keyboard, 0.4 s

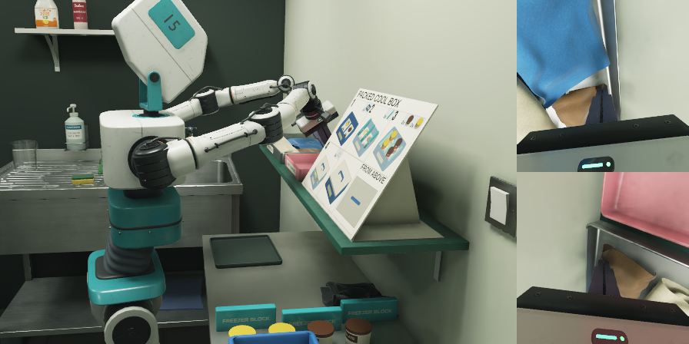R 258 315 1655, 45 77 46, -82 55 -12, 2. L 247 318 1742, 56 80 -20, 83 -55 11, 2. Base. Camera 673, 0 24 97, 100 -1 0

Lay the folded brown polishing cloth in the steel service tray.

R> f1 x2 L> d1 f1 x2
